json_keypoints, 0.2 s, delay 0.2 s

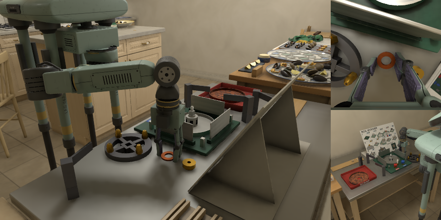R 685 -133 18, 0 0 -100, 95 31 0, 43. Base. Camera 1114 -643 445, -60 70 -40, 76 64 -2
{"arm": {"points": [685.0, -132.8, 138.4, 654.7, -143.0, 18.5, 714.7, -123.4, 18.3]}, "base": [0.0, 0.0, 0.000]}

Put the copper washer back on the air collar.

{"arm": {"points": [685.0, -132.8, 149.4, 658.3, -141.8, 29.5, 711.1, -124.6, 29.3]}, "base": [-0.1, -0.2, 0.000]}
